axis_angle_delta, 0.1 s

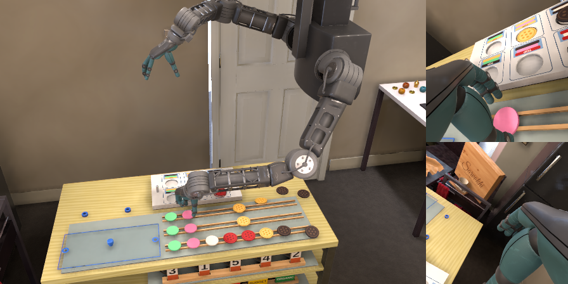R 636 -9 488, 0 0 -100, 100 0 0, 96, tips 15 -12 123, 21 106 124, 4 106 125, -13 107 122. L 583 259 49, 0 0 -100, -42 91 0, 54, tips 15 -12 125, 24 -81 125, 6 -82 126, -10 -40 66. Base. Camera 674 1425 1095, -13 -83 -54, -99 16 -1

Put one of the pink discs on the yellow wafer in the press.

right position: 0.0 0.0 0.0
left position: 0.1 0.0 -0.3; rotation: 0.90 -0.06 0.44 0.1; gripper: 5.5; thumb: 0.0 0.0 0.0; index: 0.0 -0.1 0.0; middle: 0.0 0.0 0.0; ring: 0.0 0.0 0.0
